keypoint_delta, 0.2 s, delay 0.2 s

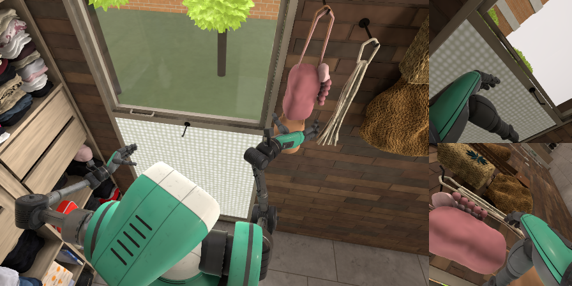R 276 626 676, 24 -4 97, 97 2 -24, 96, tips 14 -23 116, 21 118 116, 4 120 117, -13 120 114, -28 116 94. L -394 998 819, 98 0 21, 21 0 -98, 96, tips 15 12 123, 21 -106 124, 4 -106 125, -13 -107 122, -28 -104 102. Camera 2003, 0 74 67, 100 0 0

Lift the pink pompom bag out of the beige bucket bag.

R544507553444458476451460529t500502502i500495504m500495505r500495504l500496503 L500500500
